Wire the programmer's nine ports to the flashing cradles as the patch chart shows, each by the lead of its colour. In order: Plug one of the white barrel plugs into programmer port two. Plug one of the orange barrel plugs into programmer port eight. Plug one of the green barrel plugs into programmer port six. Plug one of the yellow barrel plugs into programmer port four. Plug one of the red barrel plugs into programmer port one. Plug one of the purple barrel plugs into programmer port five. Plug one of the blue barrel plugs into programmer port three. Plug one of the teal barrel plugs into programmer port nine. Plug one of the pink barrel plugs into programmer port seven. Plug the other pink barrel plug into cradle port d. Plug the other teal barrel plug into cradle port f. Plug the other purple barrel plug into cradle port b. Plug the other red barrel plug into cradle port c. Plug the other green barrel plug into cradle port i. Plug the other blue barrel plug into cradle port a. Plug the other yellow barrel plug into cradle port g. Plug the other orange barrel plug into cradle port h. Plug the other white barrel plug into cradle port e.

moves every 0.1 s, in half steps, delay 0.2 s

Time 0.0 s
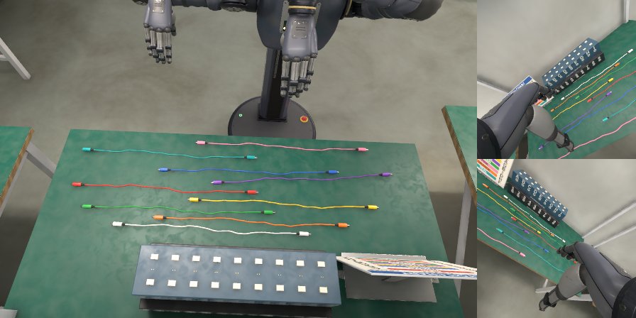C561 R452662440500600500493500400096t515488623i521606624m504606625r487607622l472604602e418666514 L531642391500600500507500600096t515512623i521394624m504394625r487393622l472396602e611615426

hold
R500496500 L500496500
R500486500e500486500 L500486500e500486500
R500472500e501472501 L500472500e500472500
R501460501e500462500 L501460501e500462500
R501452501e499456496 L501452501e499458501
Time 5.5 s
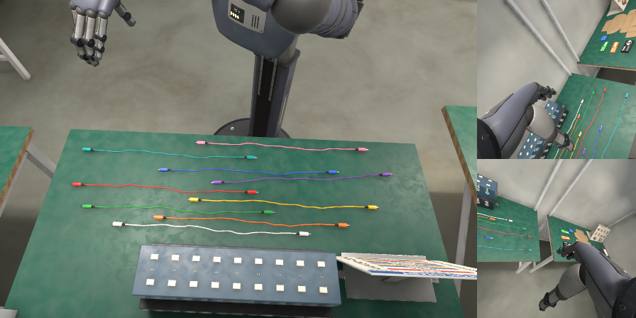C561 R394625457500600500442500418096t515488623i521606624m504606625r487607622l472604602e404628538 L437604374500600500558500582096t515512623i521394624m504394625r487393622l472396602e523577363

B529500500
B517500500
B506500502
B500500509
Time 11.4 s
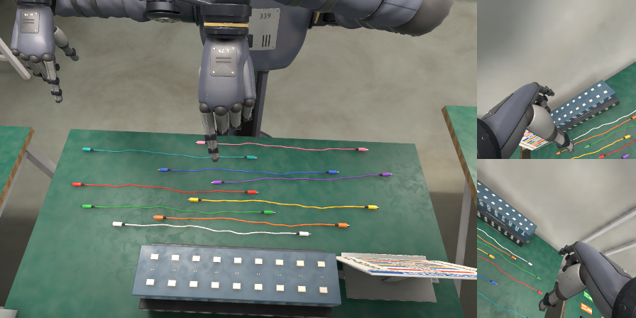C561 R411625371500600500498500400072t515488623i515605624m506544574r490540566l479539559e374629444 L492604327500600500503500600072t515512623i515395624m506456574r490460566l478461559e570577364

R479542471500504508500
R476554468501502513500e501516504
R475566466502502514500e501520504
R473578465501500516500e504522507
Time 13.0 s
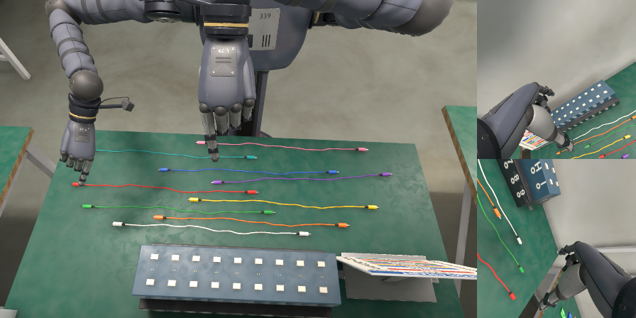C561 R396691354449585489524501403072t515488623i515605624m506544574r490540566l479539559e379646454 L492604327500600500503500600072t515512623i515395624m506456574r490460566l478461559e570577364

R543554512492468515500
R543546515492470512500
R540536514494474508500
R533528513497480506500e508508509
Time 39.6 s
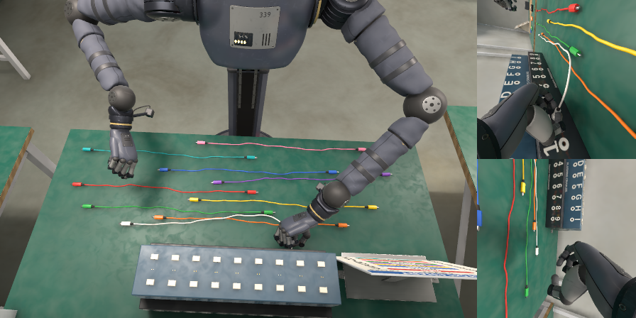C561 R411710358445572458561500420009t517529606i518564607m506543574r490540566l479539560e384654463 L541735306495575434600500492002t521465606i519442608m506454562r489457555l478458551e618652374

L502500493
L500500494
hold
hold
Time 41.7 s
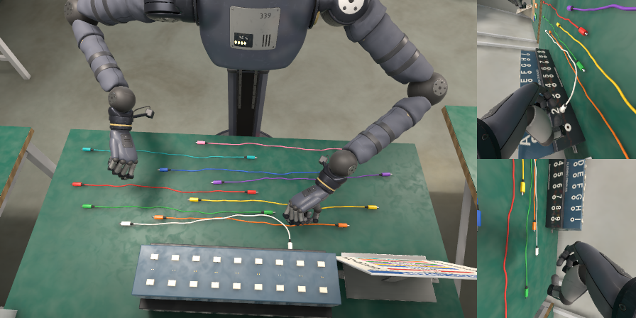C561 R411711357445572458561500420009t517529606i518564607m506543574r490540566l479539560e384654463 L551723322508575434599500511009t518470606i518435608m506457574r490460564l479462558e633662399

R518512478499514501500 L558496531497462500500
R527516470500522500500 L557498529499462499500l500500501
R533520465500526500500 L555498528500464497500
R537520461500530500500 L554498526499464499500
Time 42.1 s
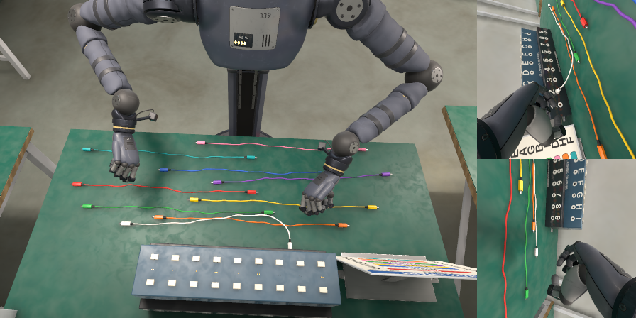C561 R413712355443572460557500418009t517529606i518564607m506543574r490540566l479539560e386660461 L565721329526574438592500538009t518470606i518435608m506457574r490460566l479461559e637665414

R539522459500532500500 L555496528499462499500
R540520458500534500500 L557496529499462499500
R540520461500534500500 L557496529499462499500
R540522461500534500500 L557498529499464499500
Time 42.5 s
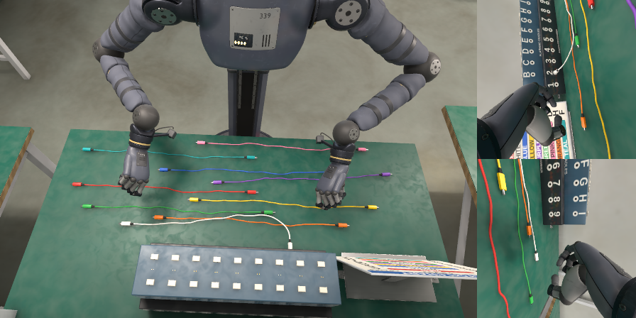C561 R420717348435572474537500407009t517529606i518564607m506543574r490540566l479539560e400682450 L577720336542573447578500562010t518470606i518435608m506457574r490460566l478461560e638665423

R539524459500534500500 L557496529500464497500
R534524460500532500500 L559494532500462497500e511484515
R533522465500528500500 L561492534499462499500
R528520471499520501500 L558492534499466499500
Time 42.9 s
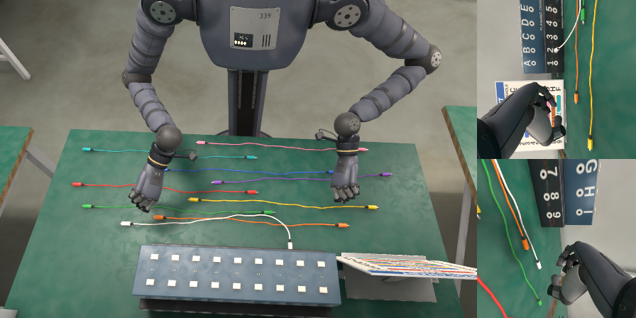C561 R429721340431572492512500401009t517529606i518564607m506543574r490540566l479539560e420697437 L590719343556573460559500581010t518470606i518435608m506457574r490460566l478461560e640664429

R519514480499514501500 L552492533500472497500
R510508491 L540490529500478497500
L530492521501484499500
L515496511500492500500
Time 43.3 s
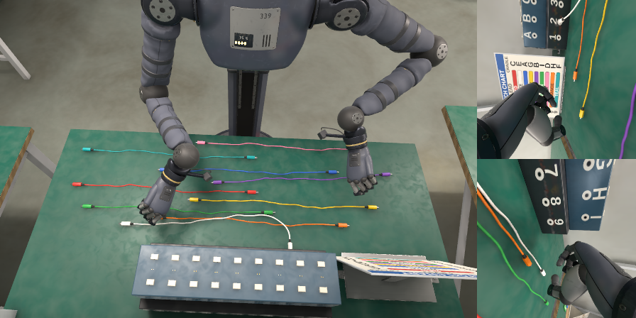C561 R435726334430571503496500400009t517529606i518564607m506543574r490540566l479539560e433701427 L603718351564572474537500593010t518470606i518435608m506457574r490460566l478461560e643658432

hold
L500500500
hold
R497502500501500499500t500504500i500496500
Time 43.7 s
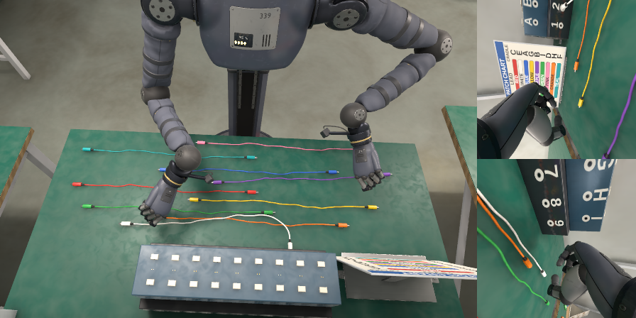C561 R435726333430571503495500400009t517529606i518564607m506543574r490540566l479539560e434701427 L607717354566572479530500595010t518470606i518435608m506457574r490460566l478461560e644656433

R493510501502500496500t500505500
R487520501500500492500i500495500
R484528501502500487500i500497500
R486534502502500485500e483496508
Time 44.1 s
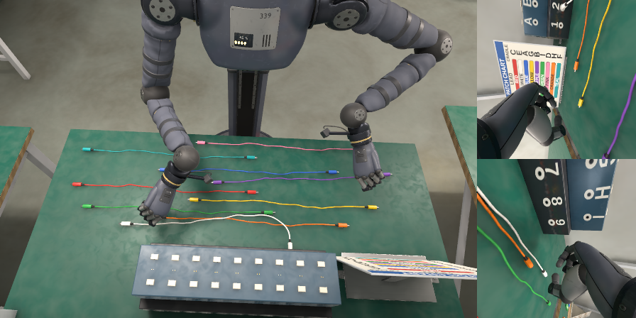C561 R434727333432573504495501400004t517533606i518561608m506543574r490540566l479539560e433701427 L607717354566572479530500595010t518470606i518435608m506457574r490460566l478461560e644656433

R487546501502500482500t500498500
R487558501504500480500t501501499i501496499m500500499r500500499l500500499
R493550501t500501500i500499500m499500500l501500500
R499532501502500496500t500503499i500497499m500500499l500500499
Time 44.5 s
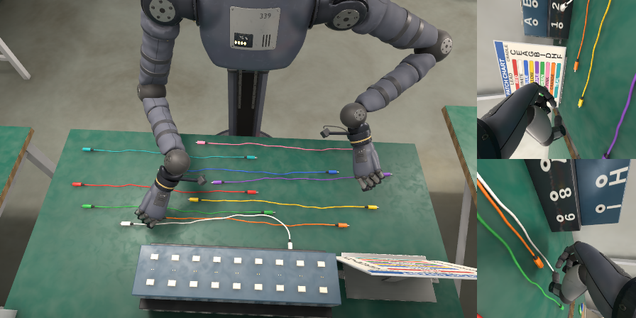C561 R431736334441580505495503400003t517534606i518559608m506543574r490540566l479539560e430701429 L607717354566572479530500595010t518470606i518435608m506457574r490460566l478461560e644656433

R501520501t500501501i500501501m500500501l501500500
R500512500
Rm500500501r500500501l500500501
R500502500
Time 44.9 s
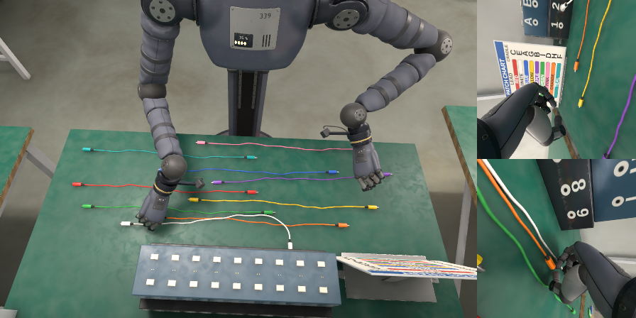C561 R431743334444582506495505400000t518536606i519557608m506543574r490540566l479539559e431701430 L607717354566572479530500595010t518470606i518435608m506457574r490460566l478461560e644656433

hold
Ri499501500
Rt500496500i499505500
Rt500493501i498510499
Ri498510500
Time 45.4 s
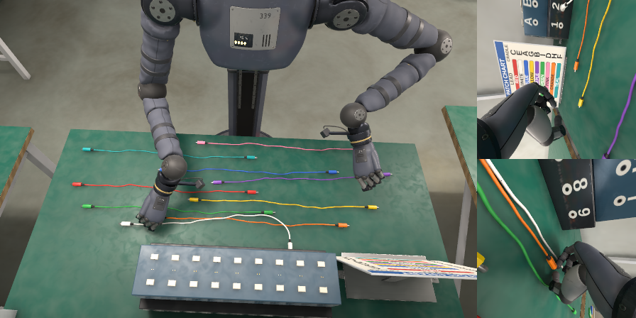C561 R431744334444582506495504400000t518536607i519558608m506543574r490540566l478539560e431701430 L607717354566572479530500595010t518470606i518435608m506457574r490460566l478461560e644656433

Rt500496500i499508500
Ri500501500
R501500499i500498500
R504500499i501497500
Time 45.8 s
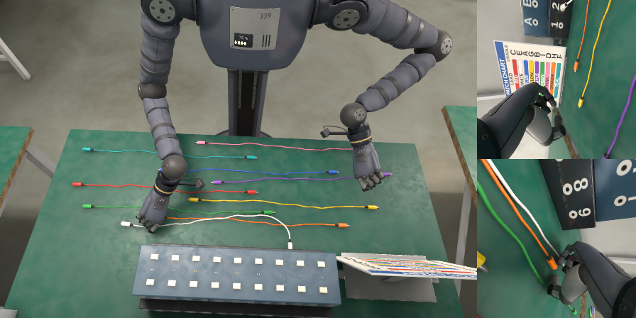C561 R431744334444582506495505400011t518529607i517568608m506543575r490540566l478539560e431701430 L607717354566572479530500595010t518470606i518435608m506457574r490460566l478461560e644656433

R508500500499500501500i500498500
R511498500498500504500
R511500500500500506500i500499500
R513500499501500507500
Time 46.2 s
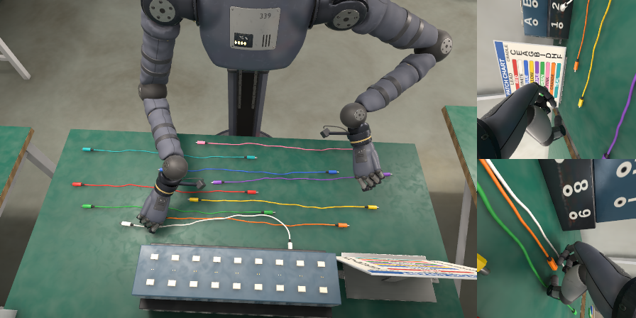C561 R432744334443582506495504400011t518528607i518566607m506543575r490540566l478539560e431701430 L607717354566572479530500595010t518470606i518435608m506457574r490460566l478461560e644656433

R523500498502498514500
R533500497503498521500
R527500500501500518500
R518500499500500511500
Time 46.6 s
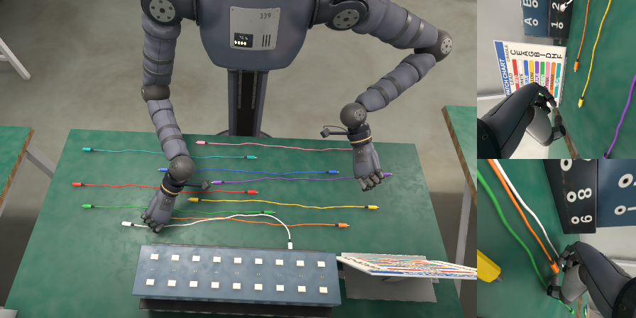C561 R435744334438578506496504400011t518529607i518566608m506543574r490540566l478539560e434702429 L607717354566572479530500595010t518470606i518435608m506457574r490460566l478461560e644656433

R508500500
R506500500500500503500
R503504500
R500506500
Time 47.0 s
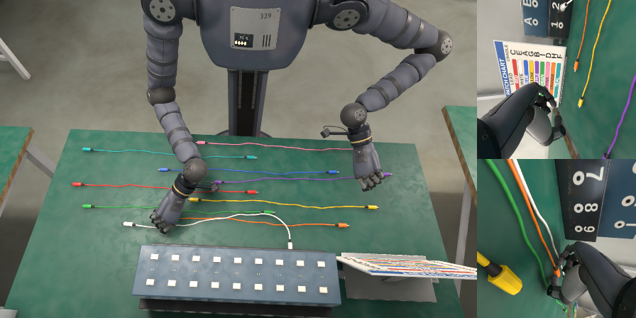C561 R439743333431572506495504400011t518529607i518566608m506543574r490540566l478539560e438703427 L607717354566572479530500595010t518470606i518435608m506457574r490460566l478461560e644656433

R497506500
hold
hold
Rt500504500i500497501
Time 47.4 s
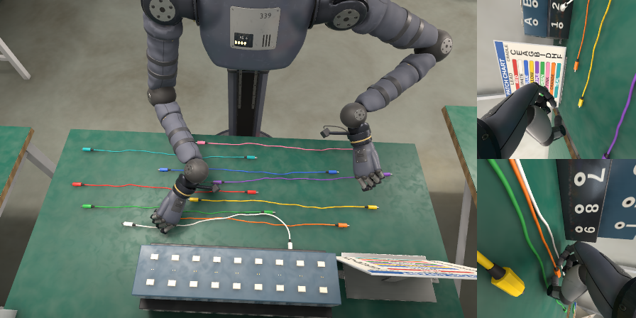C561 R439744333430571506495504400011t517528607i518565607m506543574r490540566l478539560e439703427 L607717354566572479530500595010t518470606i518435608m506457574r490460566l478461560e644656433

R499510501t500505500i500496501
R499514501
R498518504i500495501
R498520504t500502500
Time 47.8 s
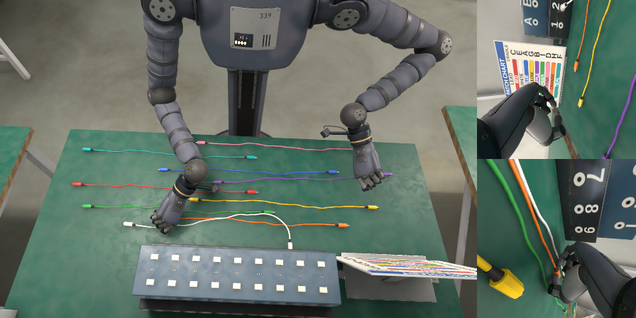C561 R439744333430571505495503400006t517532607i518563607m506543574r490540566l478539560e439703427 L607717354566572479530500595010t518470606i518435608m506457574r490460566l478461560e644656433

hold
R498522507t501502500i501495500
R500524508t501503500
Rt501501500
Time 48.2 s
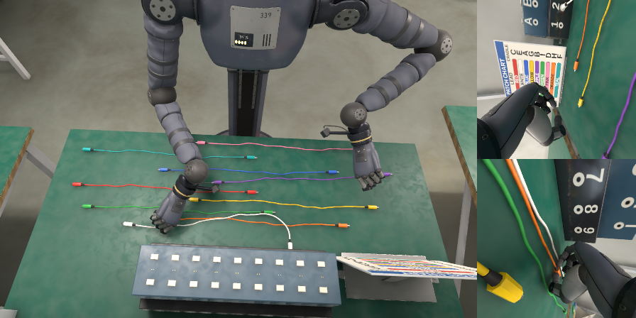C561 R439744332430571505495502400003t517534607i518561608m506543574r490540566l478539560e439703426 L607717354566572479530500595010t518470606i518435608m506457574r490460566l478461560e644656433

Rt501498500i500499500
Rt501506496i501492496m500500498r500500498l501500498
Rt502515491i503485491m500500497r500500497
R500524508t503521487i504479488m500500497l501500497
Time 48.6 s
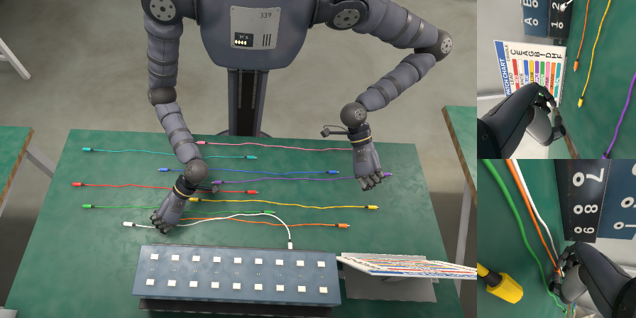C561 R439744332430571504495502400002t517535606i518561607m506543574r490540566l478539560e439703426 L607717354566572479530500595010t518470606i518435608m506457574r490460566l478461560e644656433

Ri504480489m500500497r500500497l501500497
Rt503519488m500500497r500500497
Rm500500497r500500497l500500498
Rm500500497r500500497l500500498
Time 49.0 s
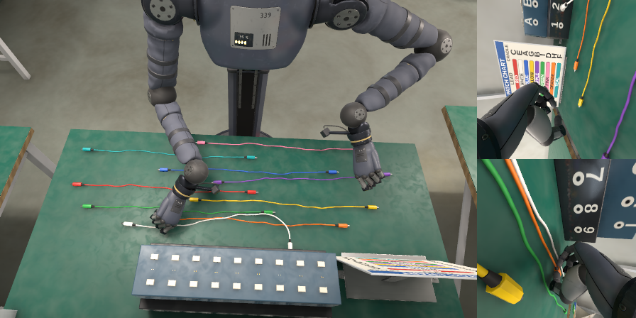C561 R439744332430572504495501400000t517536605i518560606m506543570r490540563l479539556e439703426 L607717354566572479530500595010t518470606i518435608m506457574r490460566l478461560e644656433

R499504499500500500500m500500497l500500498
R500510503503500500500m500500497r500501497l500501498
R500516508506500500500t503520486i504479487m500500497l500501498
R498512510
R500506508506498500500m500501498r499501498l500501498
